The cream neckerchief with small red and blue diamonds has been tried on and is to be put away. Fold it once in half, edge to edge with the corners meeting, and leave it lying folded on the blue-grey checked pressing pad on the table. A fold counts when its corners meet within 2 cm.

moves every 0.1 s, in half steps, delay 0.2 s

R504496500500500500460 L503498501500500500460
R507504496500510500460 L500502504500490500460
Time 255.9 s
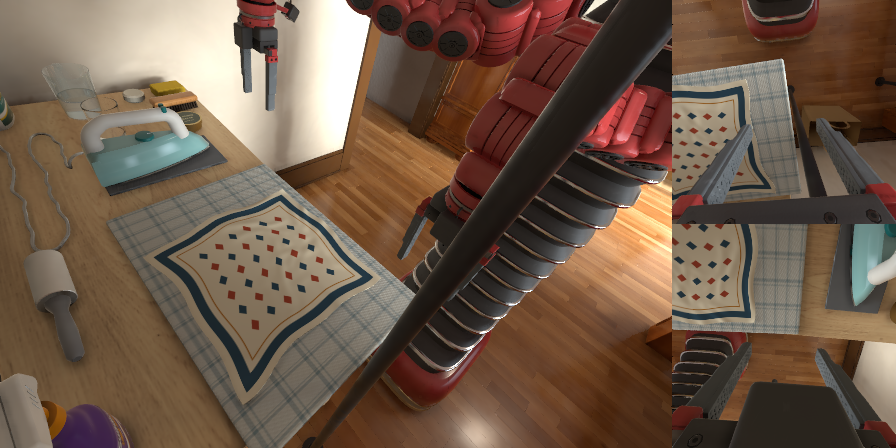C545 R468578417500600500433500574080e517516415 L550591321500600500567500426080e586529354

R511512491500524500460e505514501 L497506511500476500460
R516522488500536500466e511522507 L497512518500460500500
R519526486500542500500e514528515 L496514521500454500500
R520528487500544500500e514528515 L496516521500452500460e501522506
R519526486500546500500e513528513 L495516522501452502471e501524509
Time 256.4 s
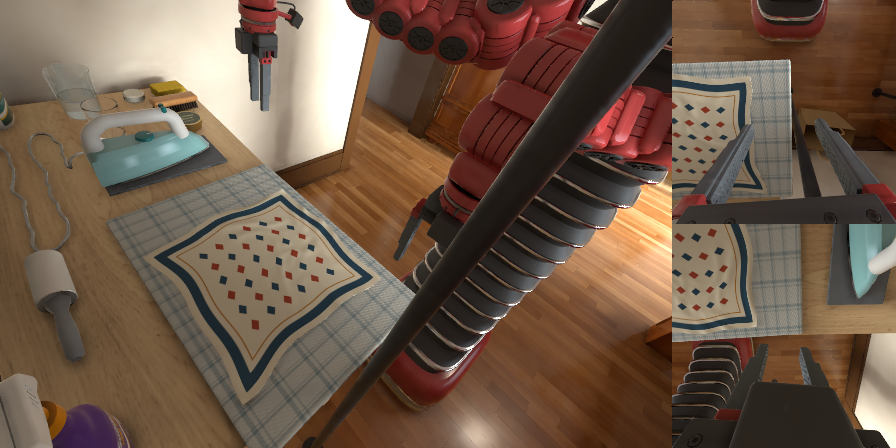C545 R470582415500600500446500584034e519518416 L549593323500600500580500440061e586530355

R519526486500546500500e510528513 L495516522501452502500
R518526484500544500500e510528513 L495514522499454503500
R518526484498544501500e507526512 L495514522500454500500
R519528486498544501500e508530516 L495514522500454500500
R519528486500544500500e510532513 L495516522500452500500
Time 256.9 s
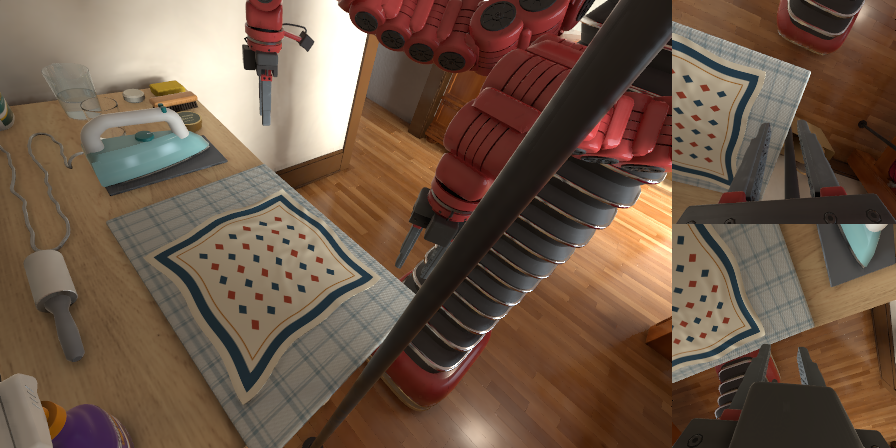C545 R473588412500600501477499597034e521524420 L547597328500600500596500471032e586534358

R518526484500544500500e507534512 L496516521500452500500
R517526485500546500500e506532506 L495516522500452500500
R518526484498544501500e509528506 L494514520500452500500
R519528486498544501500e507526503 L494514520498454501500
R519528486500544500500 L494514520499454503500
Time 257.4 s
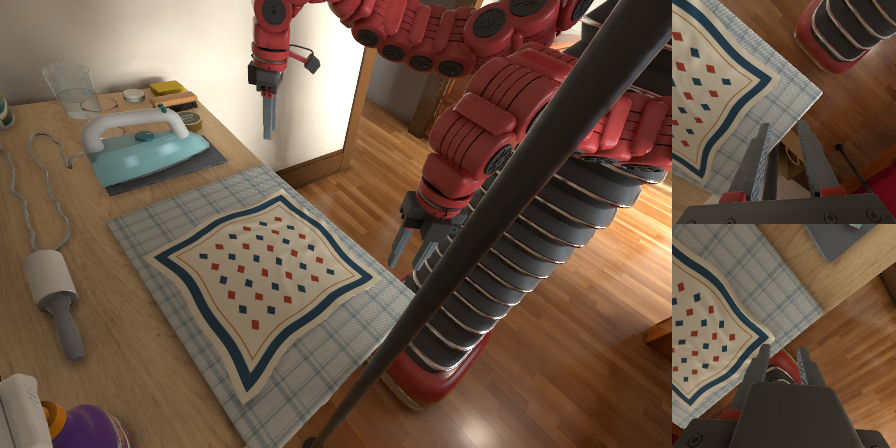C545 R476594409500600501510499599034e523531422 L546601332501600500600499506032e586536359

R518526484500544500500 L495514522499454503500
R517524482500544500500 L495516522501452502500
R518524484498544501500 L496516521500452500500
R517526485498544501500 L494514520500452500500
R518528487498544501500 L494514520500452500500
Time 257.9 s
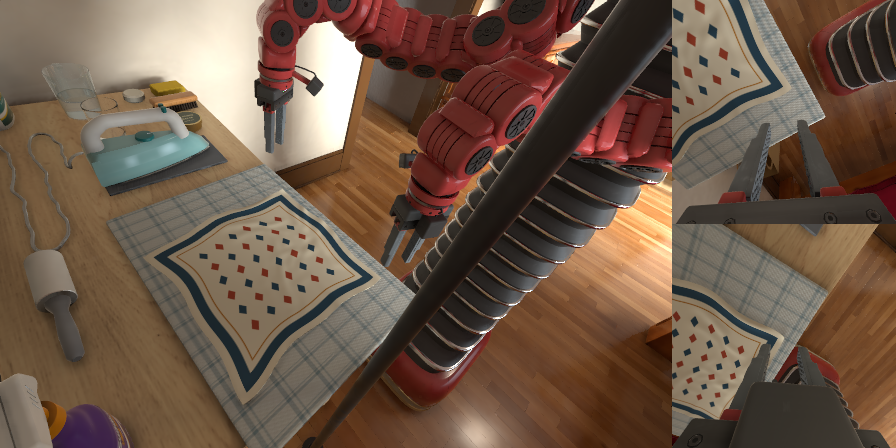C545 R480601405500600500542499591034e526535422 L544605337500600500592500540032e587538361

R519528486500544500500 L495514522501452502500
R522530482500540500500 L494518525501458502500
R524536478500532500500 L493522530501468502500
R521532480500520500500 L492518526500480500500
R514520489500510500500 L496510516
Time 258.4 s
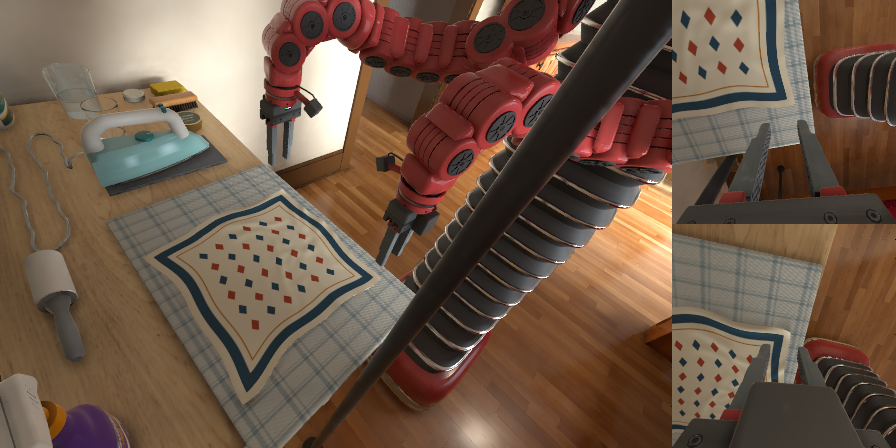C545 R483608402500600500567500574034e528540422 L542609342500600500574500567032e587540362

Re501506495 Le497512499
hold
hold
hold
R503498501
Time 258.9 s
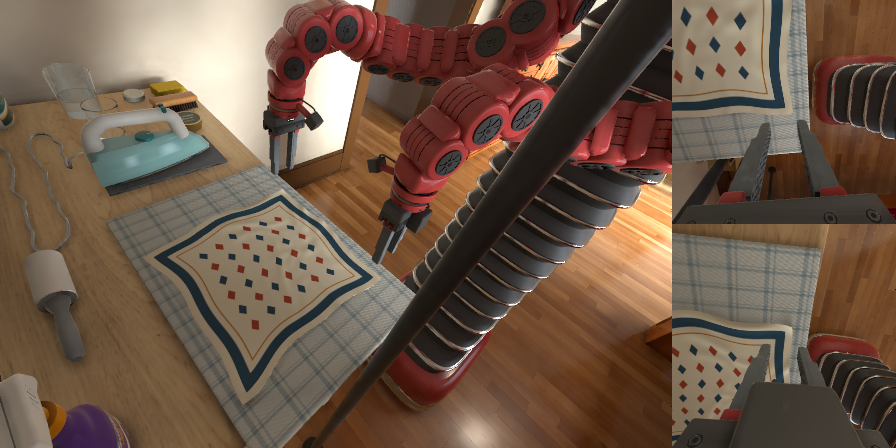C545 R485611400500600500571500571034e529541421 L541610344500600500571500571032e587542363

hold
hold
R505494501 L504496500
L506496499
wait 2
L503498501
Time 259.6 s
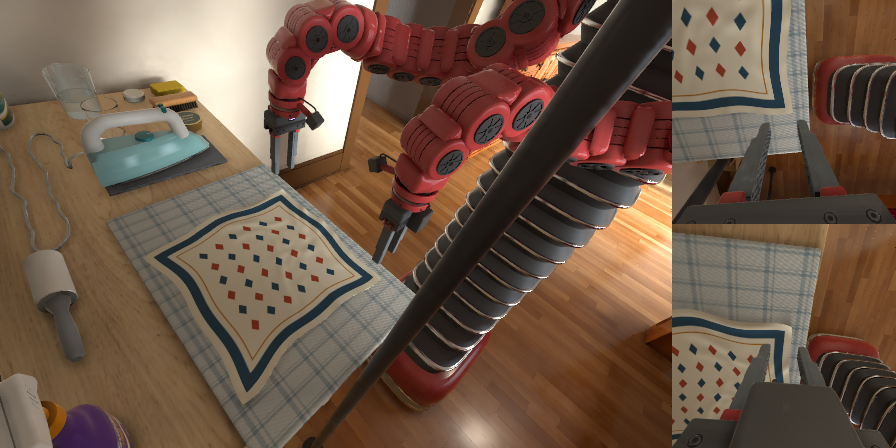C545 R485610400500600500570500571034e530541422 L542610344500600500571500571032e587542363

hold
R503500501 L503500501
R503510501 L503510501
R503526501e501526495 L503526501e500526496
R502544499e499544494 L502544499e500544496
R503540498e500542496 L502540499e498542497
R502526499e498530497 L502528499e499528498
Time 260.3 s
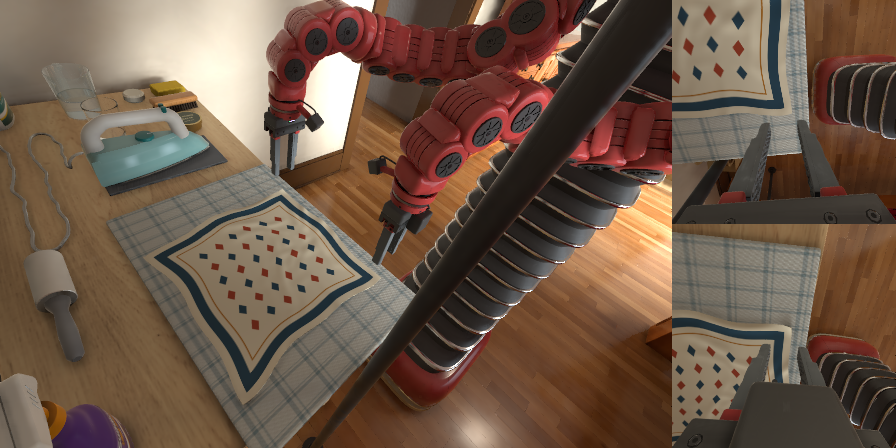C545 R485613401500600500571500571034e530545421 L542613344501600500571500570032e587546363

R503518501e497520499 L503520501e498520501
R504518500e497520499 L504518500e498520501
R503516501e497518499 L503516501e496518500
R503518501e497520499 L502518499e496518500
R502518499e497522499 L502520499e496520500
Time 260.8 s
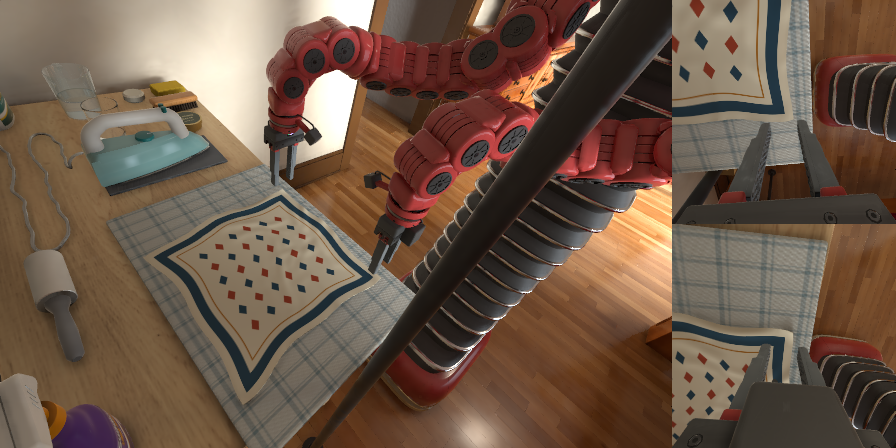C545 R485620401500600500570500571034e530551421 L542620344500600500571500571032e587552362

Re497520502 Le497518502
hold
L503498501
hold
hold
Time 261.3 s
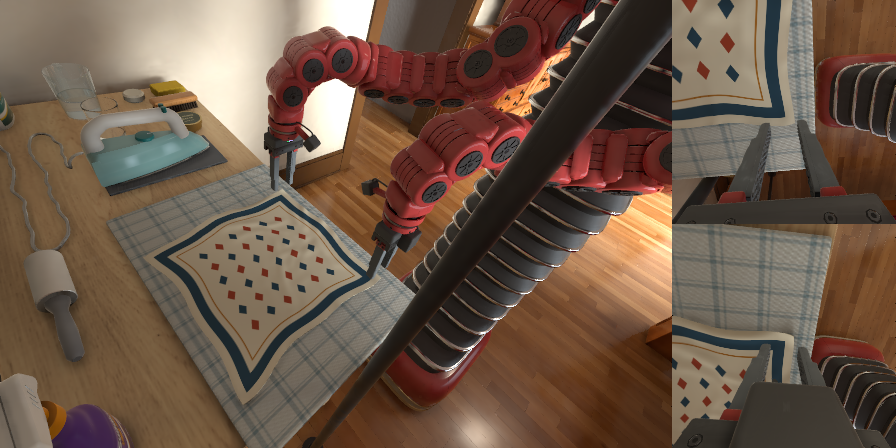C545 R485623400500600500570500571034e530554421 L542623344500600500571500570032e587554362

R503498501
R503502501e497512502 L503502501
R502518499e499520494 L502518499
R499532498 L499532498
R498534497 L499536498e498510485
R499532498 L499532498
R502524499 L500524500
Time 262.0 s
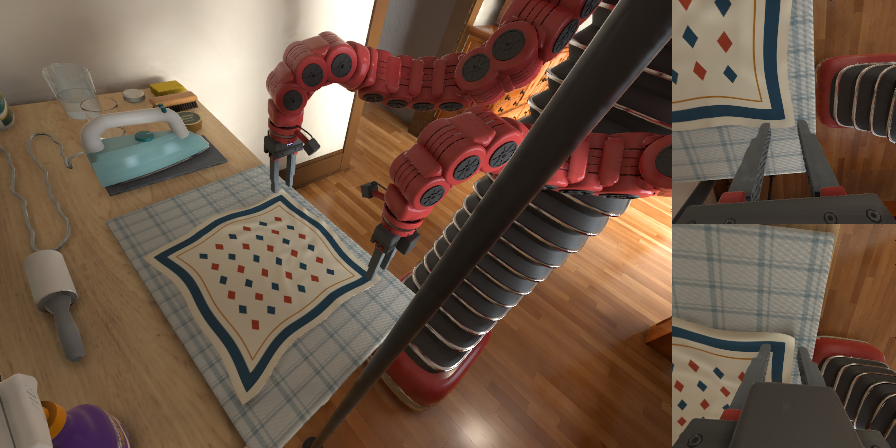C545 R485626400500600500571500571034e530557420 L541626344501600500571500571032e587557361

R503518501 L503518501
L503510501
hold
R503504501500500500497
R503504501500500500496
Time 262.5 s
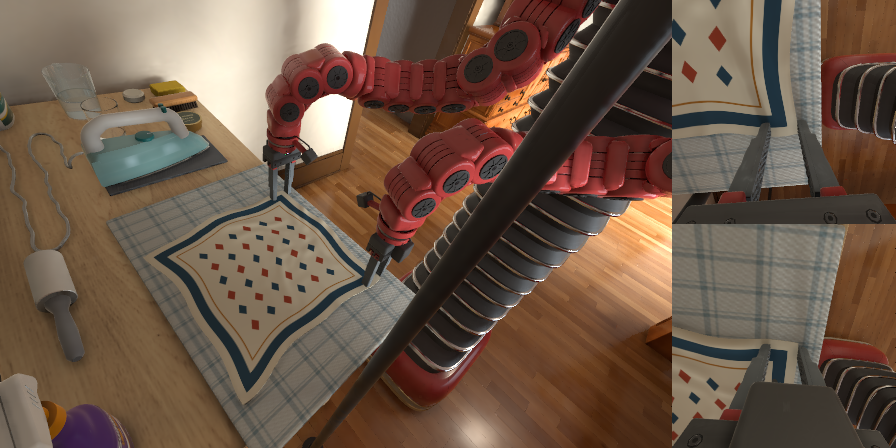C545 R484631400500600500570500571034e530559419 L541630344500600500571500571032e587558360

R503504501500500500509
hold
hold
hold
hold
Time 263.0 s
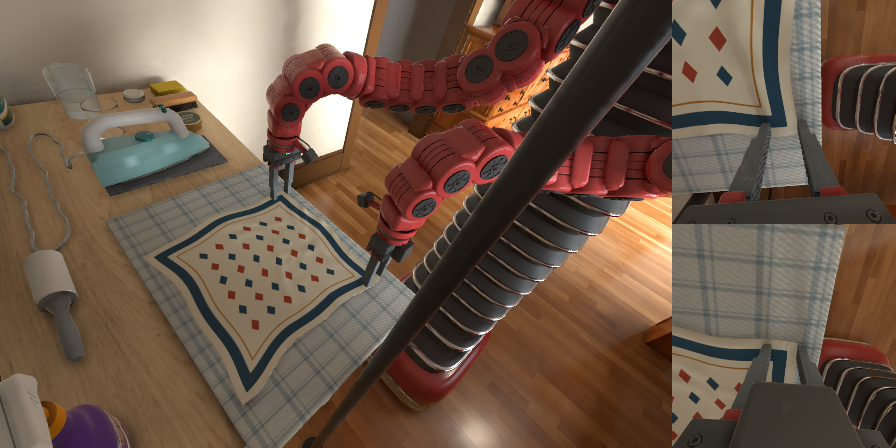C545 R484631400500600500570500571032e530559419 L541630344500600500571500571032e587558360

hold
R502504499500500500496 L502504499500498500494
R502504499500500500490 L502504499500498500490
R502504499500500500490 L502504499500500500490
R502504499500500500496 L503504501500500500490
hold
R504504500500500500494
L502504499500500500493
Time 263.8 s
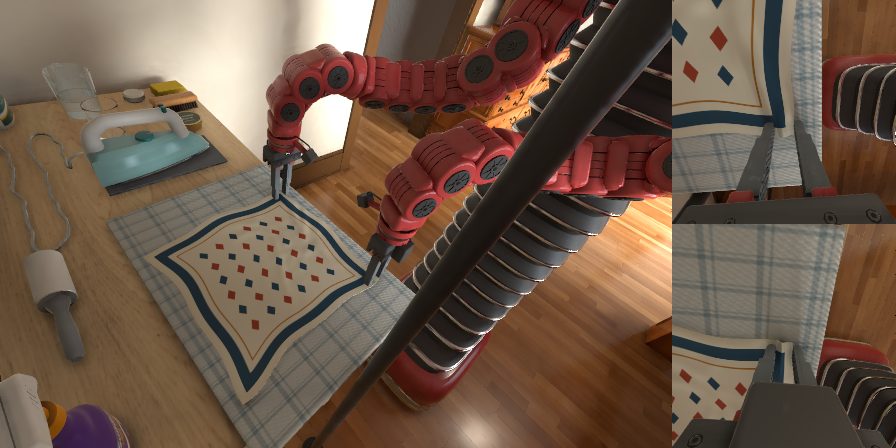C545 R484631400500600500570500571020e530559419 L541630344500600500570500571020e588558360

R503504501500500500495
L502504499500500500496
R502504499500500500497
L503504501500500500496
R502504499500500500497
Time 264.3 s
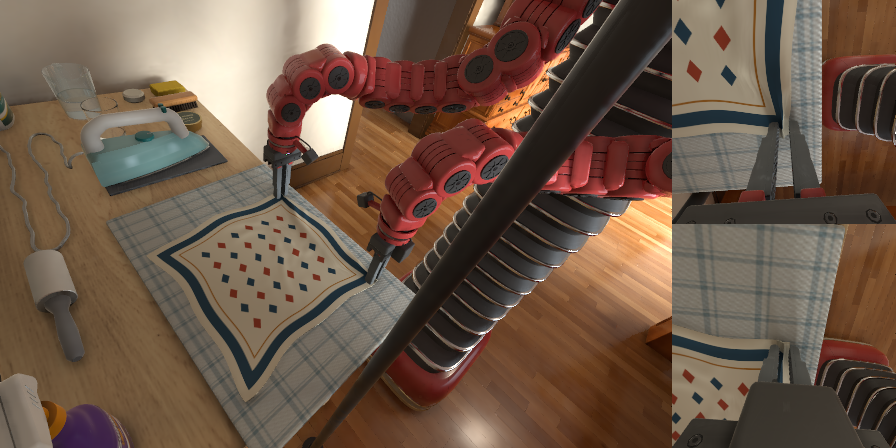C545 R484631400499600500570500571009e530559419 L541630344500600500570500571012e588558360

L503504501500500500497
hold
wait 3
R503486501 L503486501
R503468501 L503468501
R503442501 L503444501500502500500
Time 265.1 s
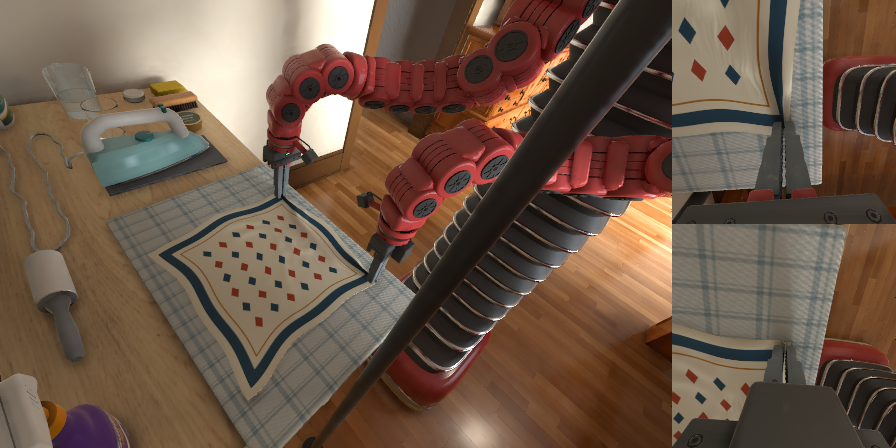C545 R484631400499600500570500571004e530559419 L541630344499600500570501571002e588558361

R504426500 L504428500
R505422501 L505424501
R503430501 L503430501
R501454502 L503454501
hold
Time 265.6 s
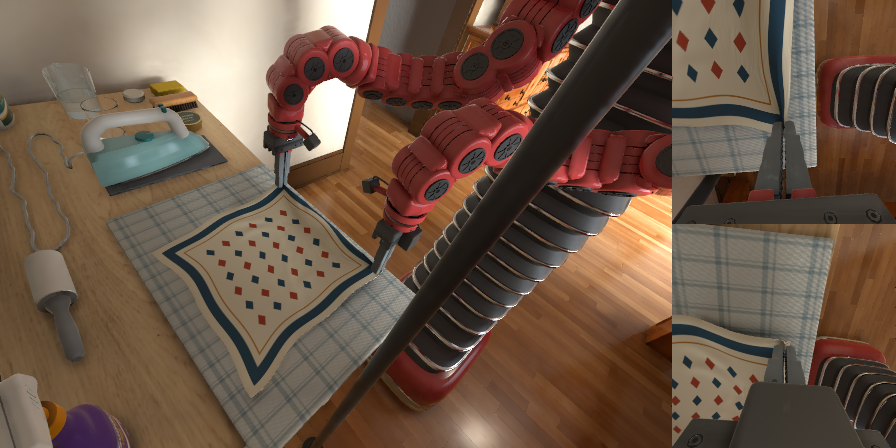C545 R485618400499600500570501571003e529552422 L541618344499600500571501571002e587552364

R503492501
hold
hold
hold
hold
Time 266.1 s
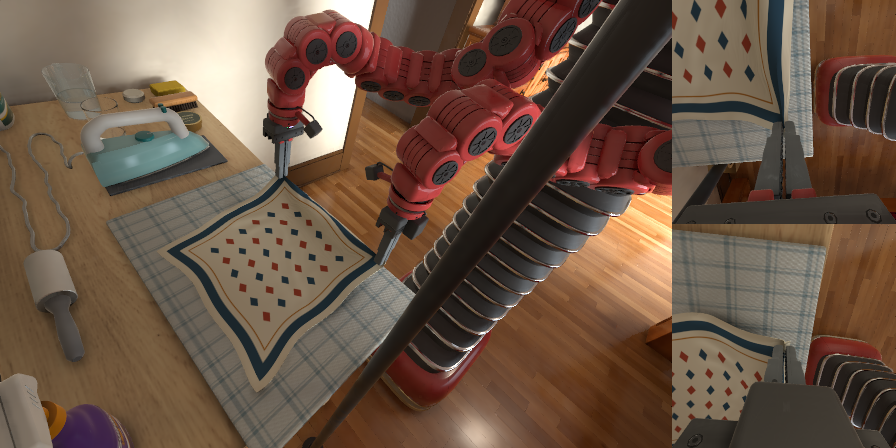C545 R485614400500600500570500571003e528551423 L541614344500600500571500571002e586550364

hold
R502496499
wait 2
R479492473498500508500 L479492473493500507500
R455486445494500518500 L453486447483500515500
R430486416492500526500 L429486419475500525500
R421492405491500531500 L418490407473500528500
R418502400489500532500 L416500404471500529500
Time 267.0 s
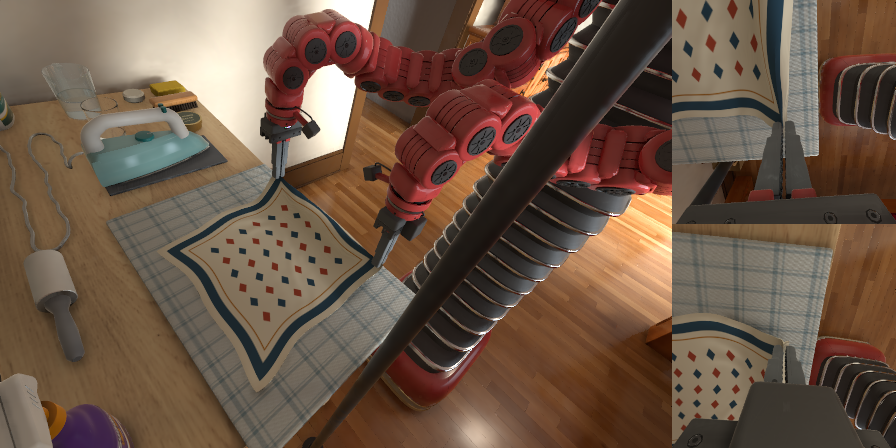C545 R480613395494600498570505571003e527551417 L536613339495600494571507570002e584550361

R418508400490500534500 L415508402471500529500
R419518402489500532500 L417518406472500531500
R417524403490500534500 L418526405472500531500
R418534405489500532500 L419536406473500528500
R422540407491500531500 L419540409473500528500
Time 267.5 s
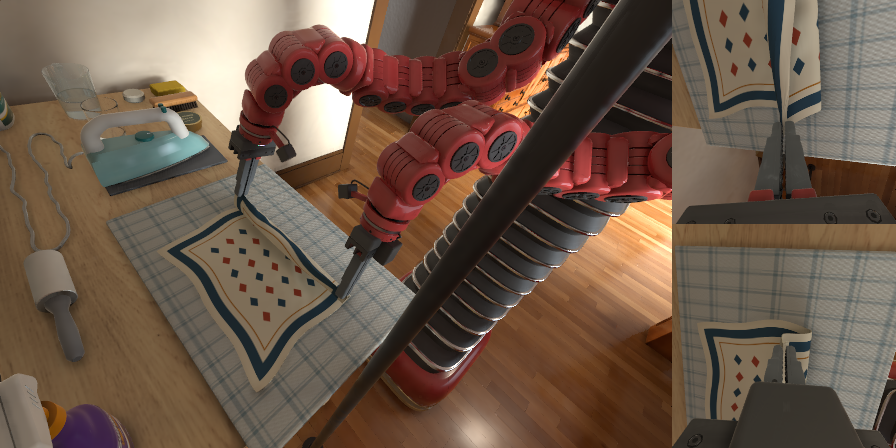C545 R461615374473596492567525570003e525553400 L518615319476594475566535566002e581555352

R429544419492500529500 L427544418476502526500
R439542427494500525500 L437546431481502523500
R452538445497502518500 L449538444
R467530454 L465532458e465476439
R484516470500498504500 L480514475e471474457
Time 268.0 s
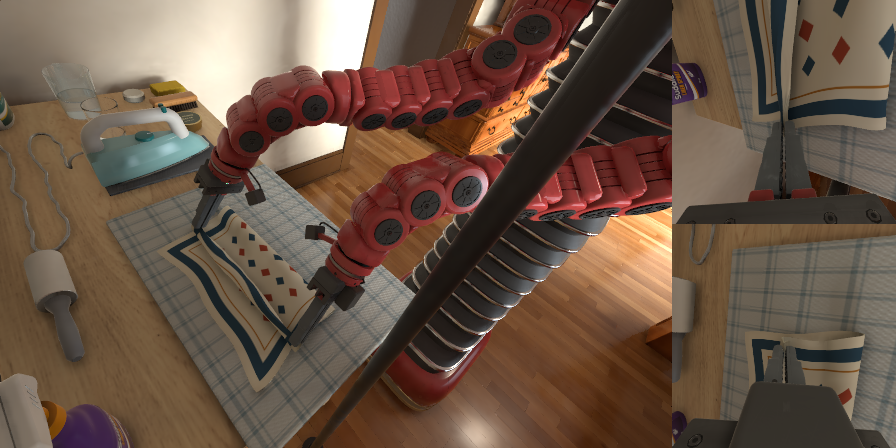C545 R445624357456589486561541568003e522552380 L501624301461582459559557558002e576559339

L495508489e487484475
R500494496499498503500 Le494494490
R505496501 L505498501
hold
hold
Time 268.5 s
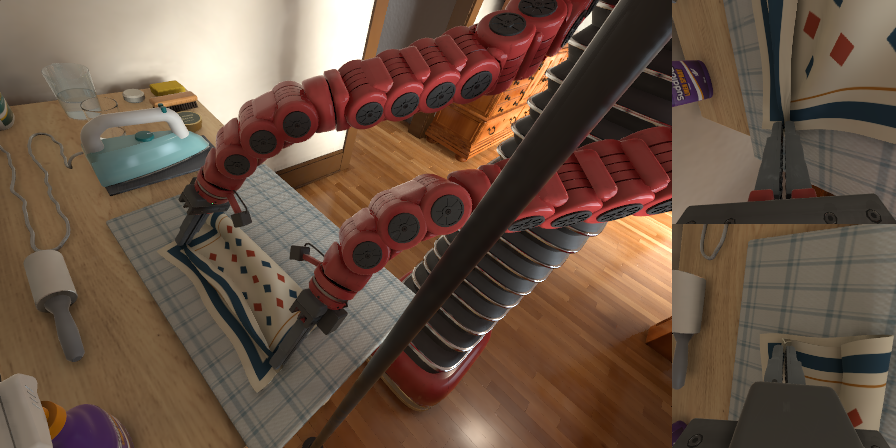C545 R441628352453587486559543568003e518548374 L497628296459581458557558558002e573556334

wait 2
R504496502
hold
R505496501
R505496501 L503498501
hold
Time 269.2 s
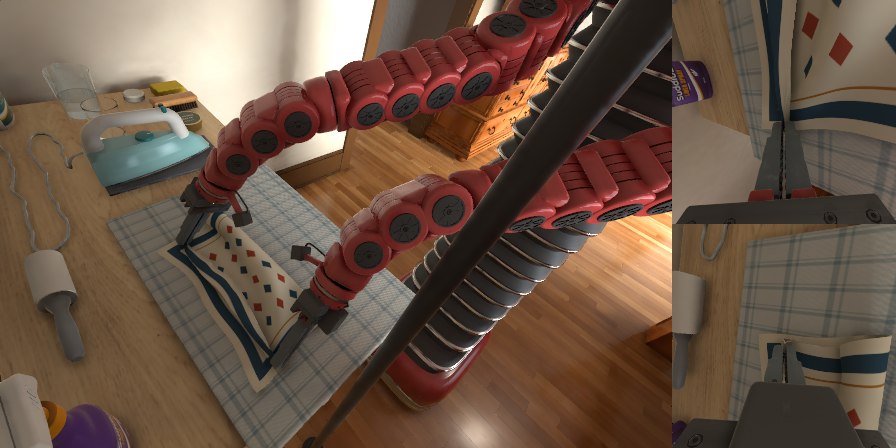C545 R441628352453587486559543568003e518548375 L498628296459581459557558557002e573556333

hold
hold
R501496497 L496498493498500501500
R496496493 L490498487
R495496491 L488496484
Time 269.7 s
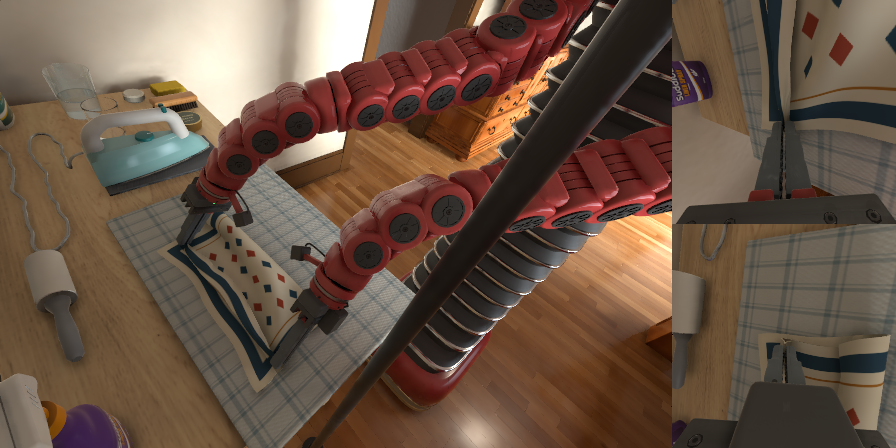C545 R442628352453587486559543568003e519548375 L497628296459581458557559557002e573556333

R497496495 L489494486
hold
L499496498
R505494501
R505496501
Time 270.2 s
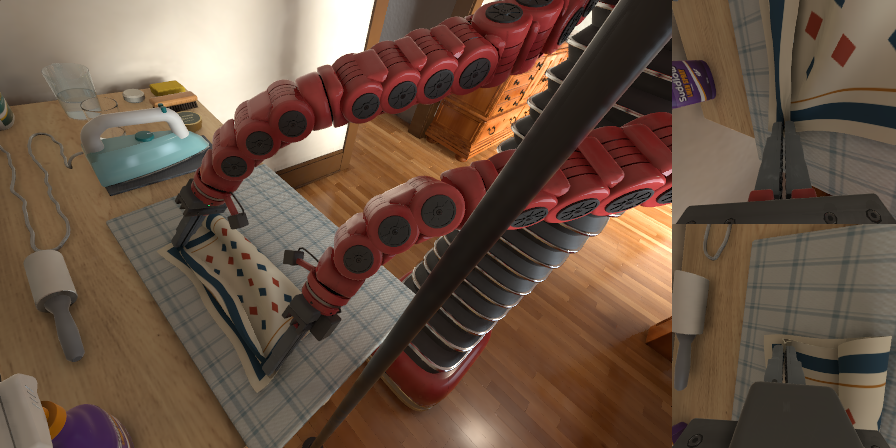C545 R440628350453587486559543568003e516545373 L495628294459581458557559557002e569552331

hold
hold
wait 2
R507494500 L506494499
hold
R507496500
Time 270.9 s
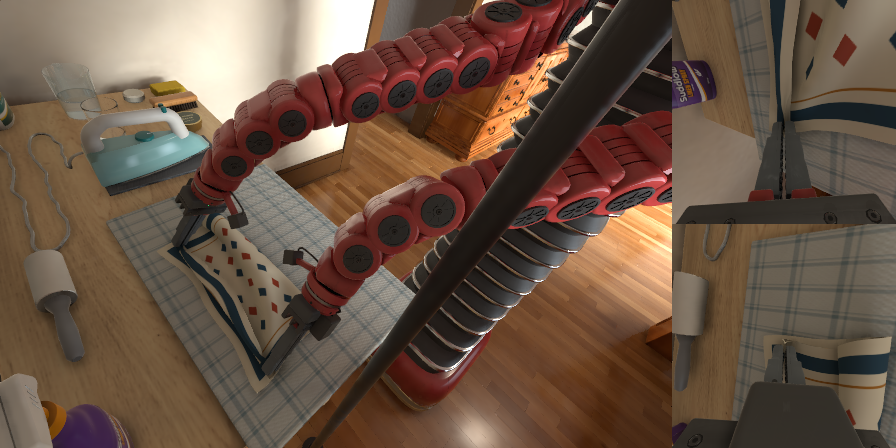C545 R440628351453587486560543568003e516545373 L495628294459581458557559557002e568552331

hold
hold
hold
R505492501500500500517 L504490500501500502518
R505488501 L504486500
hold
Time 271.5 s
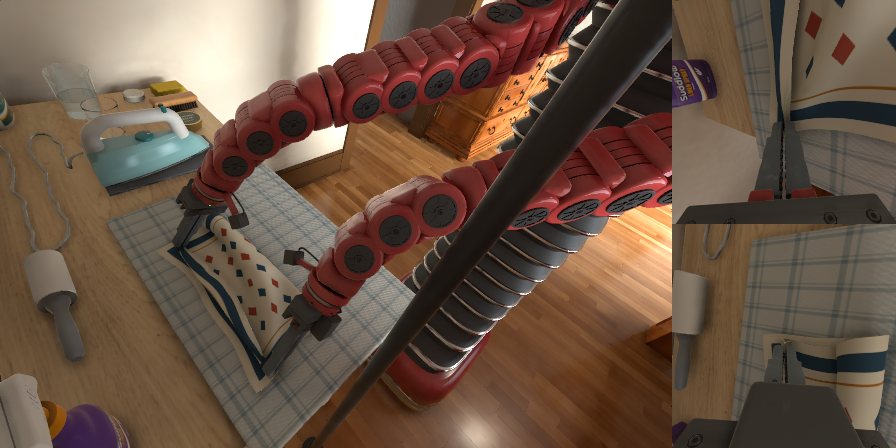C545 R440628350453587486559543568003e516545373 L495628294459581458557559557002e569552331

R507488500 L505492504500500500500e492488495
R515480505 L512484509
R520468506e519476486 L516472514
R520468506e523484491 L516470511
Re516498500
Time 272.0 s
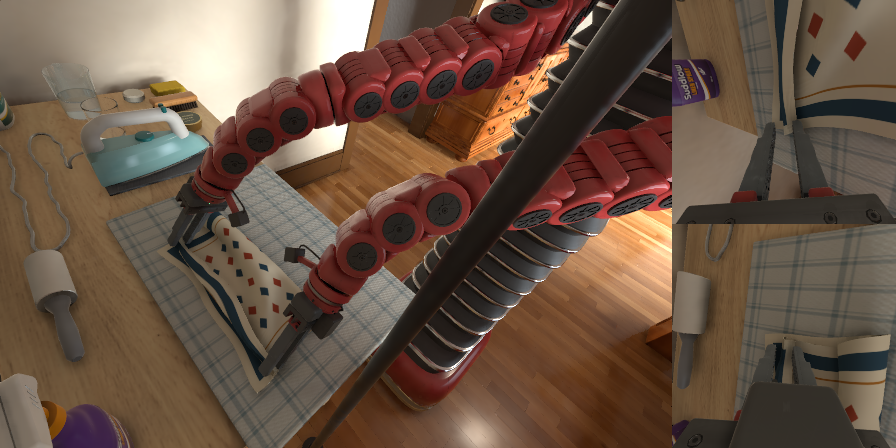C545 R441626351453587486559543568020e518543372 L495625294459581458557559557020e572553331

Re509524511
R503498501e507530515
R502496499501500502513e506530513 L503498501500500500512
R517488508500502500500e517534525 L512486512500502500500
R531462512 L527464526
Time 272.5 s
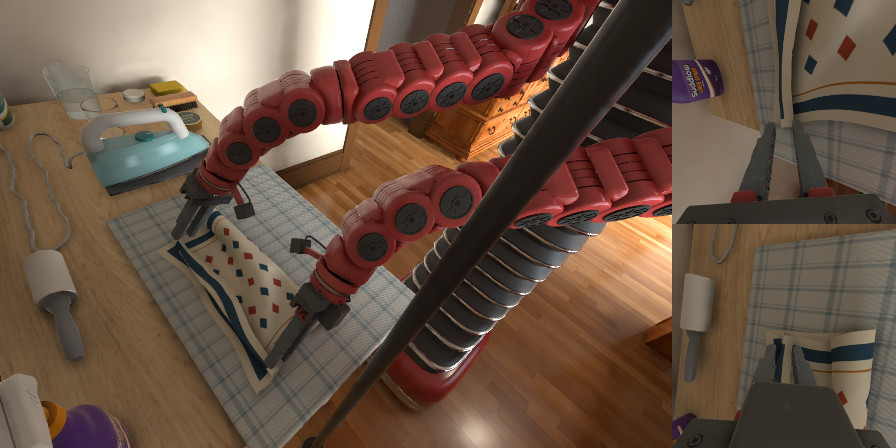C545 R443623351453587486560543568020e521546374 L497623295459581458557559557020e573553333

R553446522 L545446536
R567436525 L558438544
R575440527 L566442546
R579454526500498500500 L566450546
R570468523 L559464539
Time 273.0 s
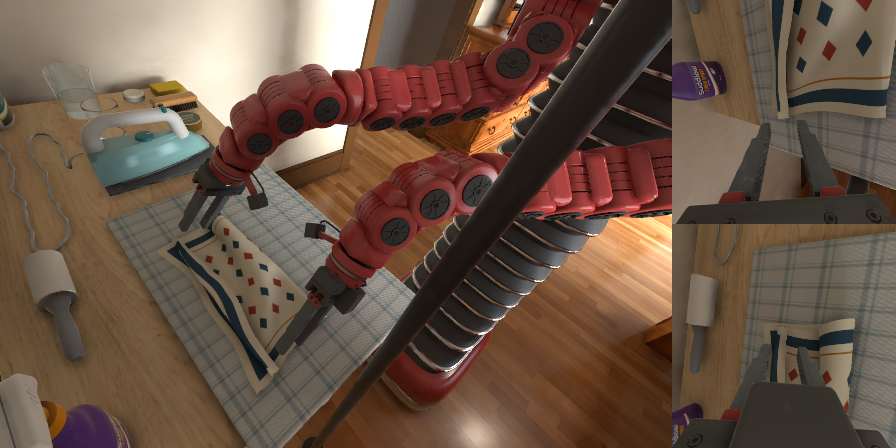C545 R451614355452587486560543567033e529553390 L504614301458581459557559557032e582557347

R549482515 L540480523
Re502512518
hold
R497496499 L502496499
hold
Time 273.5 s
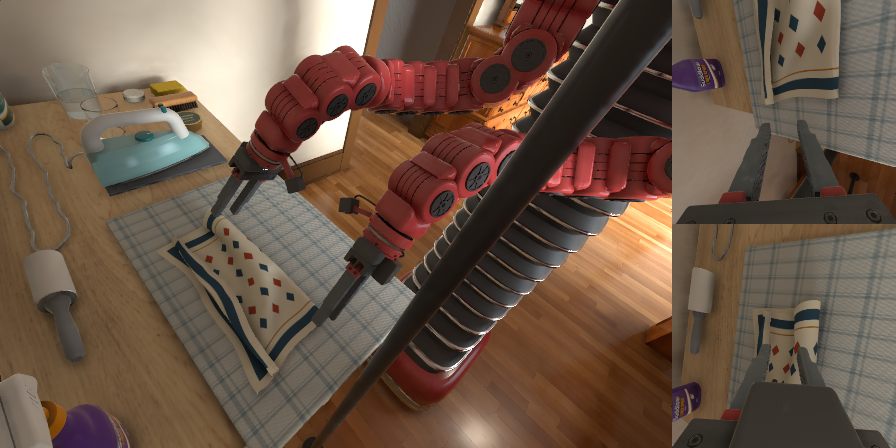C545 R463610358453587486559543568033e532554400 L513609307458581459557559557032e587557357

hold
L503496501500498500500
hold
R501496502
hold
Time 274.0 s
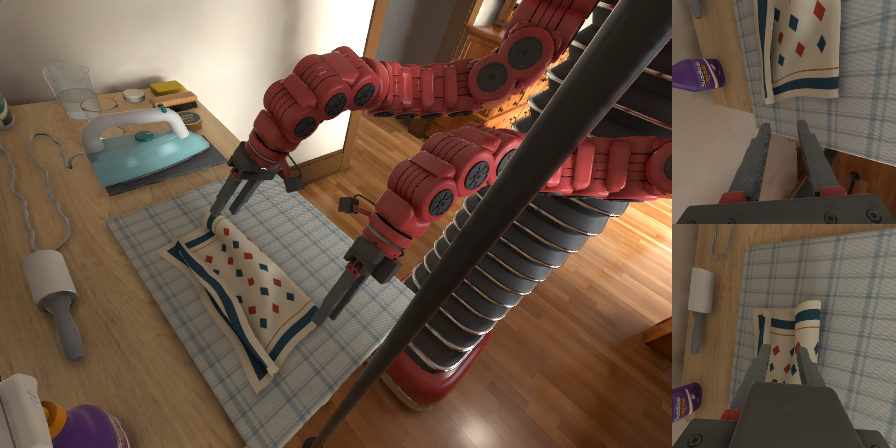C545 R462609358453587486560543568033e532554400 L513609307458581458557559557032e587557357

R501496502
hold
L503498501
hold
R501496497500500500512 L500498500500500500512
R492484484499500494500 L480484494505502497500
R483468464497498483500 L451468485512502493500
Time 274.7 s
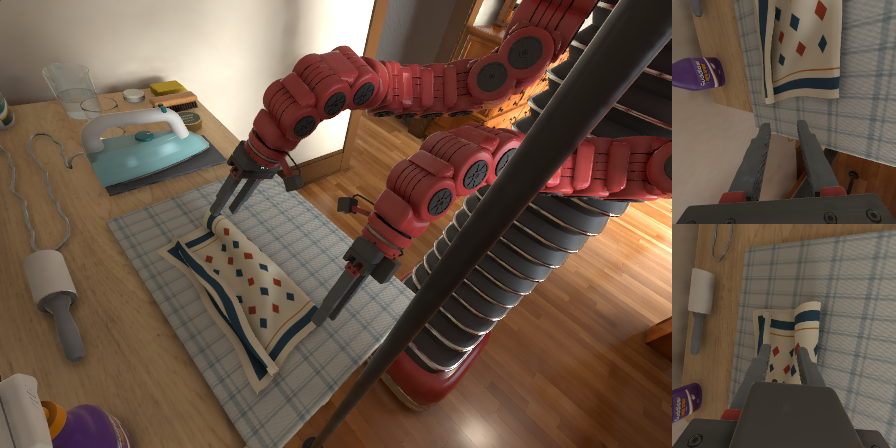C545 R462609358453587486560543568033e532554400 L513609307459581458557559557032e587557357

R476458449495498477500 L433456475518502487500
R477458444496496474500 L430456470519502486500e421412368
R481462446497498476500e453436404 L437458470518502487500e421408375
R482460452497498480500e455438415 L444460478517502490500e428406397
R484460458498498485500 L452460483514500492500e429404419
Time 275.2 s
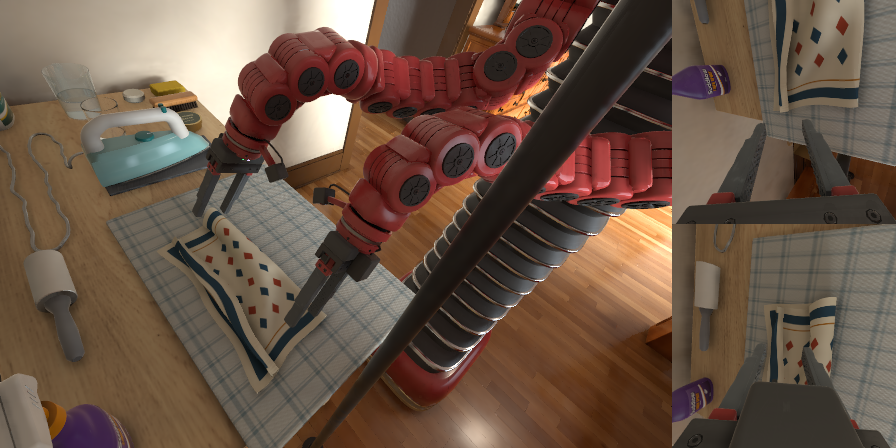C545 R457604350465592483564537567045e524544385 L501603304465587466562549561044e573543337

R485464464497498488500 L456464485512500493500e434400442
R490472469498498489500 L461468486510500496500e439396458
R495480480 L473474491508500498500e453418477
Le475450490
L500490500503500501500
